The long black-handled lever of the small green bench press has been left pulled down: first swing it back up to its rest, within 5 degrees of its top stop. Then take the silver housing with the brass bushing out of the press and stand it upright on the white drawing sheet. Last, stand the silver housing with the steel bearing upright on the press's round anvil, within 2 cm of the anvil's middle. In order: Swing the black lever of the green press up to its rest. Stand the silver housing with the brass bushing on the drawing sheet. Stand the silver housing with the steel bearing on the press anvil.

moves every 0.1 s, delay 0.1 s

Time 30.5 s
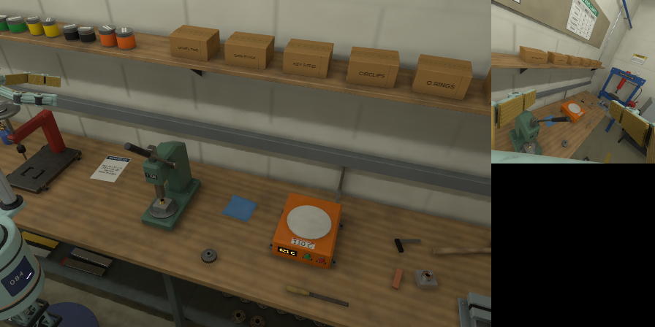C540 R352643510591530529535483408176e164601450

hold
B496500500
B485500500
B471500500
B458501500
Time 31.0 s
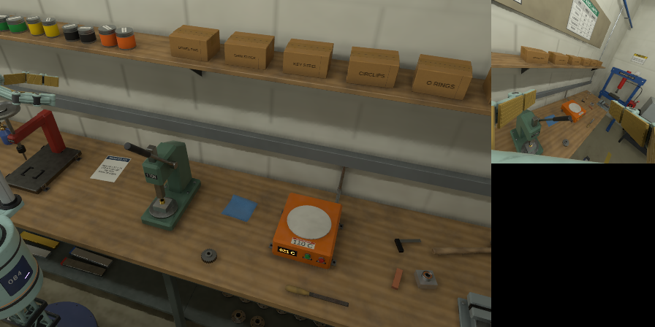C540 R349643511591530530536483408176e161601451

B450501500
B446500500
B448500500
B454501501
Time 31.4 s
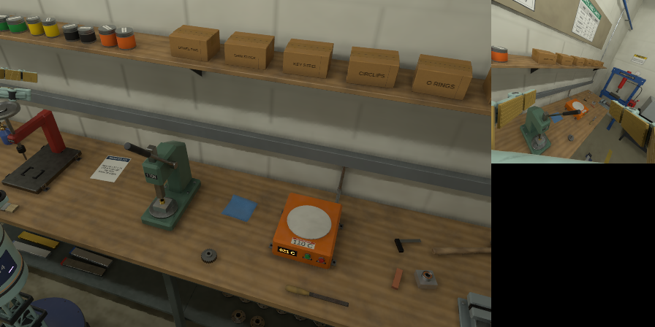C540 R327643518591530530535483408176e142601458

B464501501
B477500500
B491500500
hold
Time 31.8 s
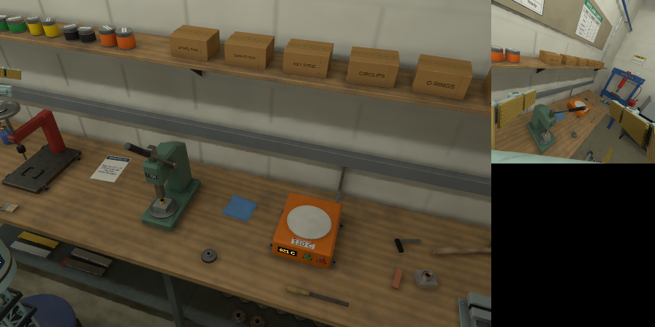C540 R313643522591529529535483408176e126602463

hold
hold
hold
hold
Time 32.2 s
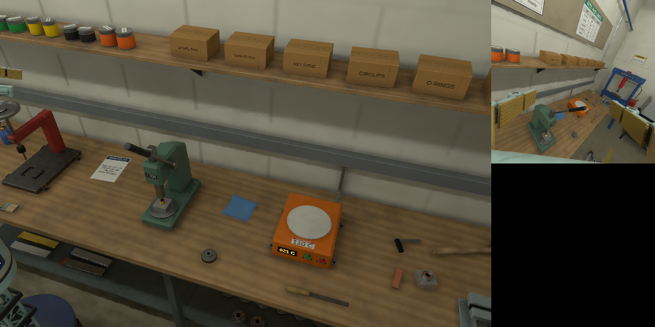C540 R314643523591530530535483408176e126601463

hold
hold
hold
hold
R502501500497499499460
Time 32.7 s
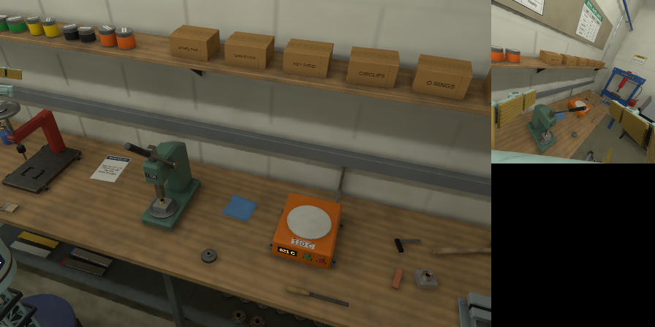C540 R314643523591530530535483408176e126601463

R505503499494499497460
R508505497490498496460
R510506496486498494460
R511507495484497493460
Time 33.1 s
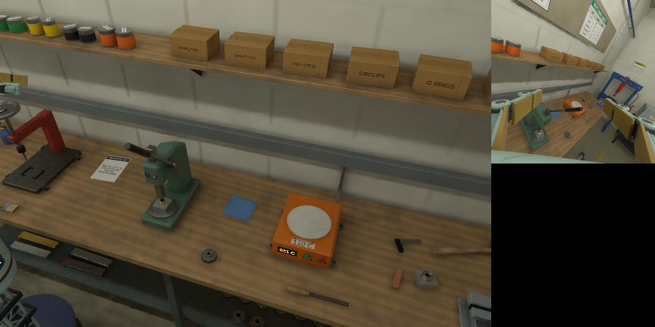C540 R317645522592529528537470412146e128600464

R513508494483497493460
R513508494483497494460
R513509494483497494460
R513509494483497494463
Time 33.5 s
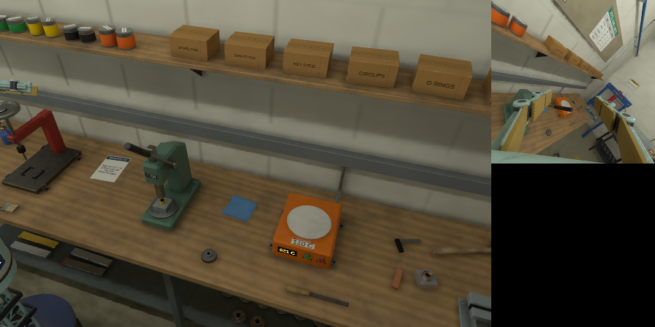C540 R322648521593526526537445425104e133597467

R514508494483496493500
R514508493483496494500
R513508494483496494500
R513508494483496494500
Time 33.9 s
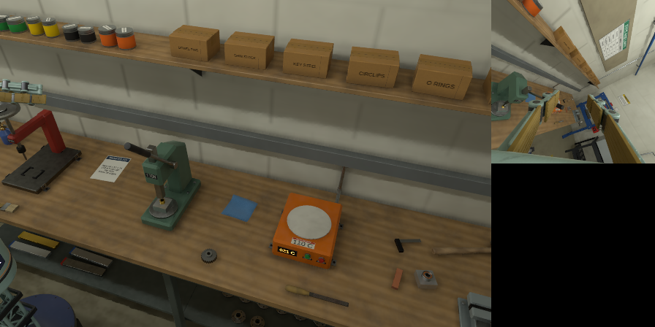C540 R329652518594524525534421449075e141592475

R514509494483496494500
R514508493483496494500
R514508493483496495500
R514509494483496495500
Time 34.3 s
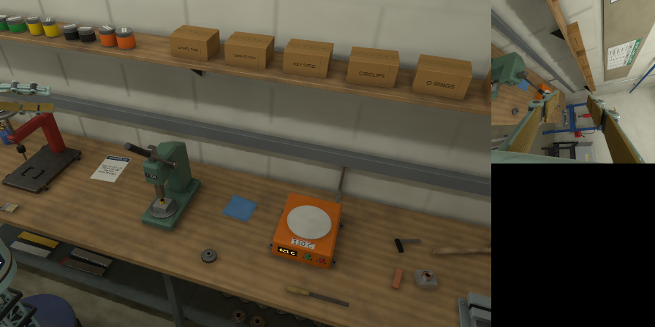C540 R335656516594523526529408474075e149589481

R514509494483495495500
R515509494483495495500
R514509495483494495500
R515509494484494495500
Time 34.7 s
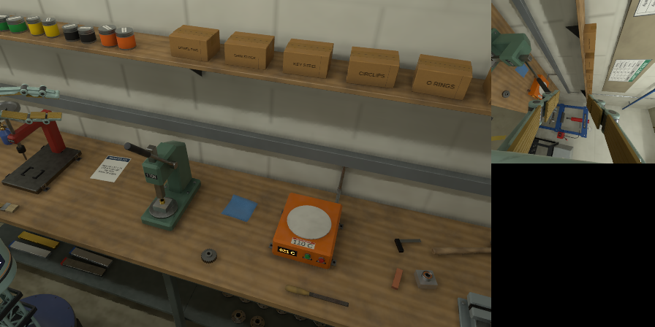C540 R341660514593522528524403499075e156586485

R515510494484494495500
R515509495484493495500
R515509495484492495500
R515510495484492495500
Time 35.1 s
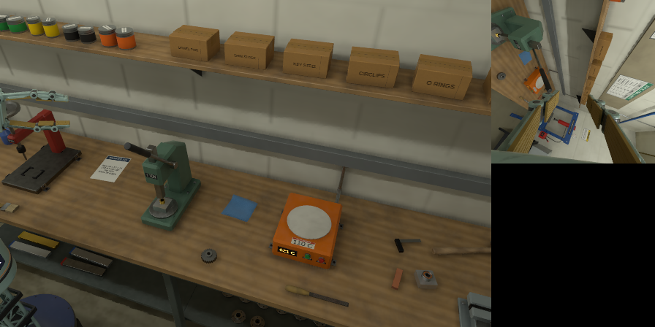C540 R347664512592523533515405526075e168583490

R516510495484492495500
R516509495485491495500
R516510495485491495500
R516511494485490495500
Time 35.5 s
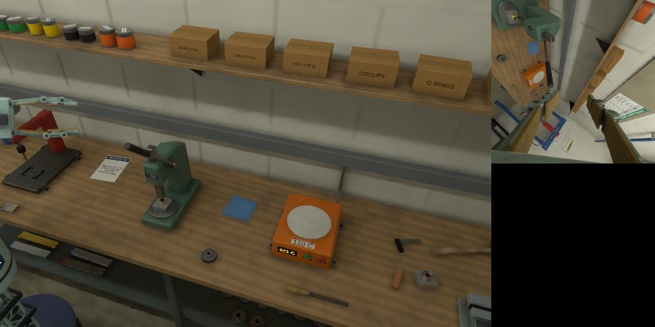C540 R354668510588525540502413550075e182580491

R515510495486489495500
R516510495487489495500
R516510495487489495500
R515510495487488495500
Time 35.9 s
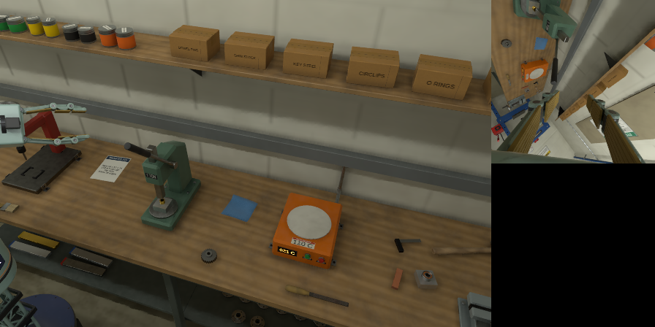C540 R362674507582529550484429568075e201578489

R515509495488487495500
R515509495489487494500
R515510495489487494500
R514509495489486494500
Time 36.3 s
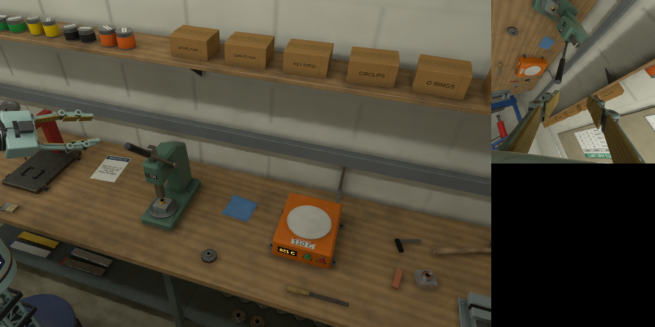C540 R368677505574532559466443574075e213579485

R514509496489486494500
R515509496490486494500
R514509496491486494500
R513509495491485493500
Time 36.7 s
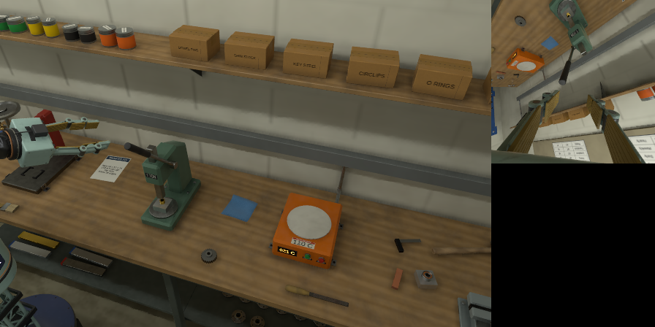C540 R374681503563536568445459573075e229580479

R513509496491485493500
R513509496491485493500
R513508496492485493500
R513508495492485493500
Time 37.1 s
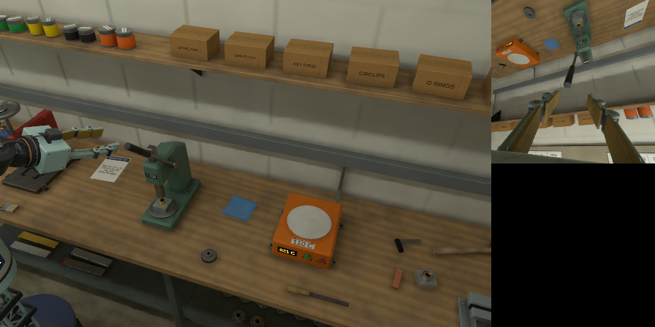C540 R379685501550541576425476562075e244584473

R512509496492485493500
R512509498492485493500
R513511500493486493500
R514516508494488494500
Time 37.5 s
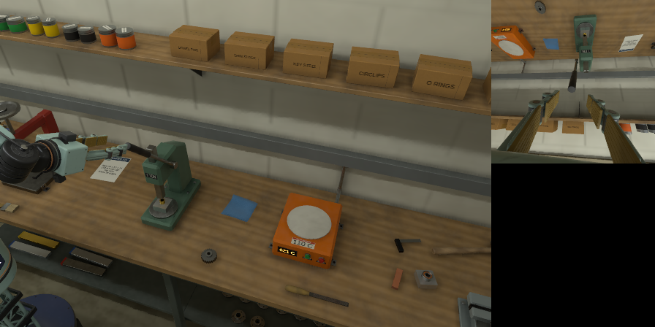C540 R386690500534548581410494542075e261590467

R515521517496490495500
R513523523498495497500
R510524525499498499500
R508523526
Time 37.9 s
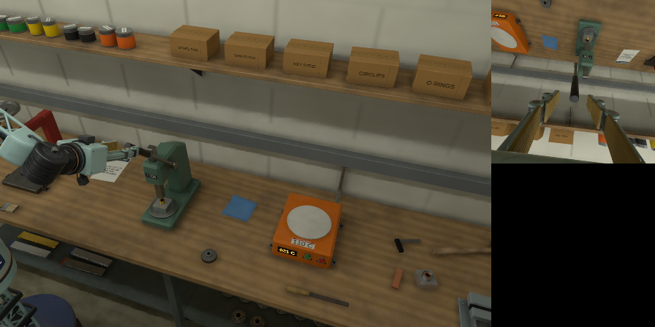C540 R391699507527550582405499532075e271593467

R509522525
R507517520
R504512514
R502506507
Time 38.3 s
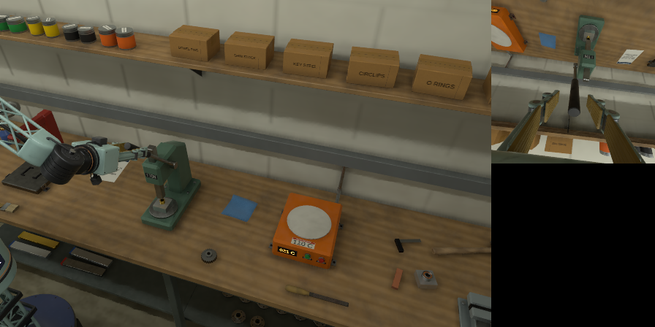C540 R394707517527550582405499532075e278596470

hold
hold
R500500500500501500460
R500500500500500500460
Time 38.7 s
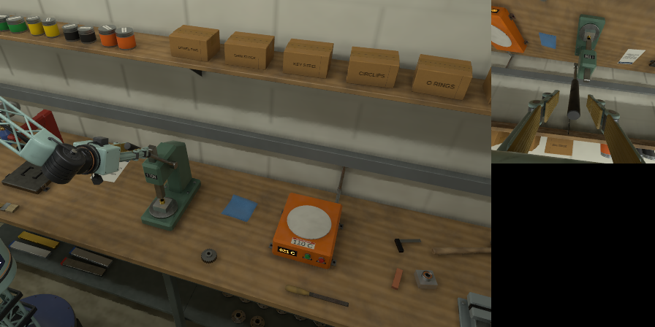C540 R395708518528550582405500533075e278596471

R500500500500500500460
R500500500500500500460
R500500500500500500460
R500500500500500500460
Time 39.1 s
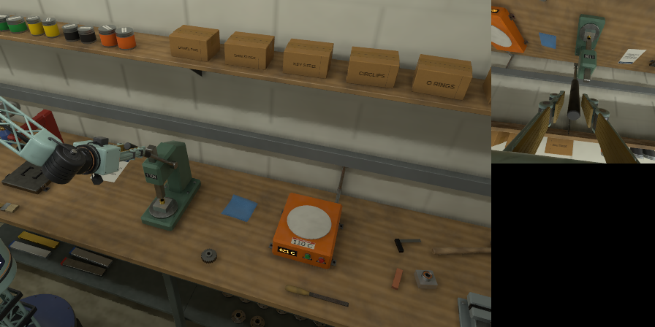C540 R395708518528550582405500532032e278596471

R500500500500500500468
hold
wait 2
R503496504499501499500
R504491510
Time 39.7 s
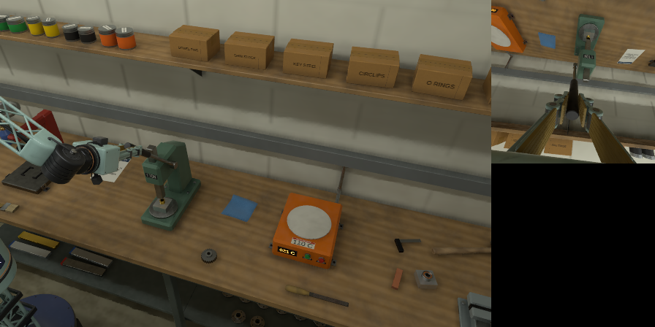C540 R394708519528550582405499532026e278596471

R507484519
R509480525500501499500
R512477531500500499500
R513476536501500499500
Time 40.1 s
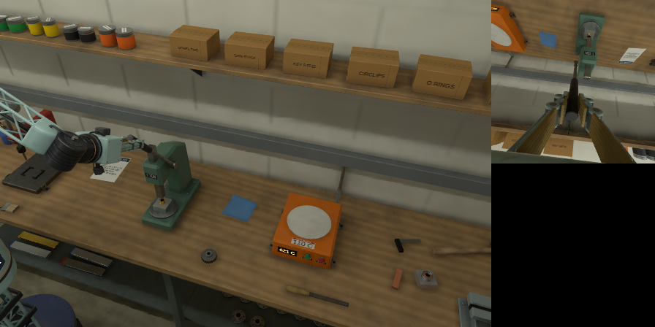C540 R397702526528553580406500533026e274594477

R514477539501500499500
R515479540
R515482542502500499500
R515484542502500499500
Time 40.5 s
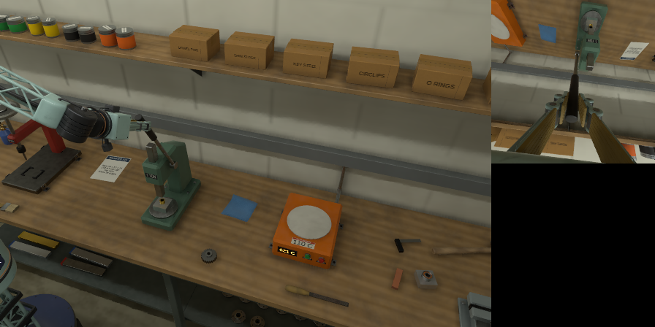C540 R401694540527555579405500532026e274593482

R515487543502500499500
R516489544502500499500
R516491544
R516493544502500499500
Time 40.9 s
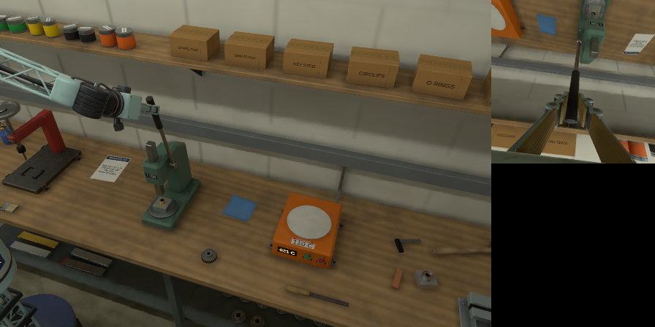C540 R408687560526557578405500532026e277595491

R515496542
R515498541502501499500
R513499535
R510500528502500499500
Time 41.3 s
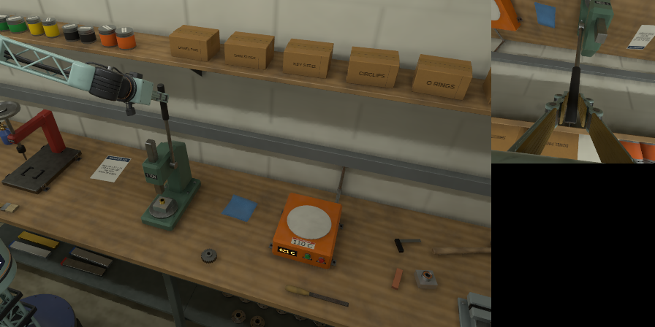C540 R414686577527559576406500533026e281597499

R509500522
R508500519
R507499515
R505499512501500499539
